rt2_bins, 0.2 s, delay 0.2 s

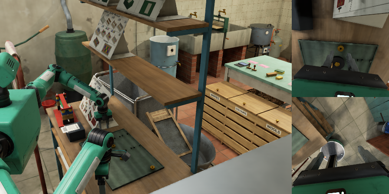R 505 -279 1186, 0 0 -100, 0 -100 0, 110. L 423 516 946, -1 0 -100, 92 40 -1, 40. Base. Camera 621 -1097 1957, 5 90 -44, 100 -5 0

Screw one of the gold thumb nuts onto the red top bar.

0 128 128 128 128 128 128 0 129 127 109 128 128 128 162 128 128 128
